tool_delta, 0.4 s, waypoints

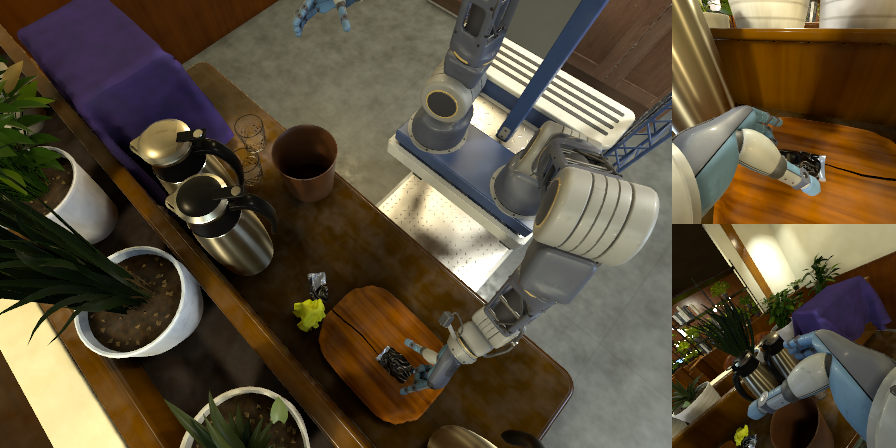R -45 473 622, -14 15 -98, -99 2 14, 81, tips 13 -10 103, 18 89 104, 3 90 105, -11 90 102. L 126 812 -4, -74 66 13, 17 0 99, 61, tips 13 11 103, 13 -89 104, 5 -36 63, -9 -34 56. Camera 877, -3 92 38, 100 3 0

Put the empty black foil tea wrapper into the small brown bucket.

R500500500500500500500 L489500519500499501500t500500500i500500500m500500500r500500500
